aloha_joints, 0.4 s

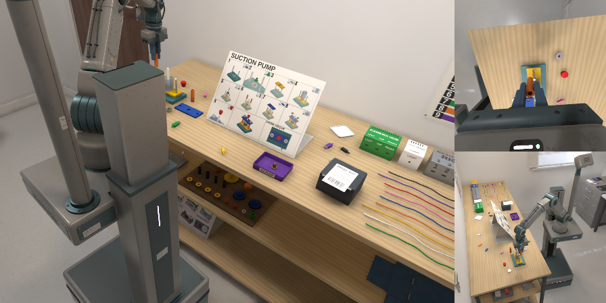R joints 53 35 -4 81 3 65 -64, 385 -475 181, 0 1 -100, 10 -99 -1, 16. Torso joints 503. Base. Camera -739 370 751, 49 -62 -62, -75 -66 7
[0.930, 0.608, -0.067, 1.418, 0.048, 1.131, -1.110, 0.15, 0.503, 0.000, 0.000, 0.000]

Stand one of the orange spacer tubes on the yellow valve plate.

[0.950, 0.632, -0.069, 1.409, 0.050, 1.116, -1.132, 0.00, 0.503, 0.000, 0.000, 0.000]
